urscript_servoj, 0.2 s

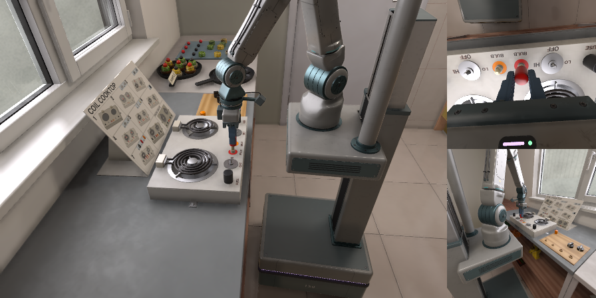R joints -40 13 -5 131 2 36 30, 349 211 113, 0 0 -100, -6 100 0, 22. Torso joints 484. Base. Camera 214 990 668, 17 -78 -60, -98 -18 -4
servoj([-0.7029, 0.2256, -0.0828, 2.2871, 0.0366, 0.6318, 0.5323])
rq_move(203)
set_torso([0.484])
set_base([0.000, 0.000, 0.0000])

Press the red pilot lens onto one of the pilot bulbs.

servoj([-0.7004, 0.2334, -0.0825, 2.2891, 0.0380, 0.6217, 0.5287])
rq_move(212)
set_base([0.000, 0.000, 0.0005])
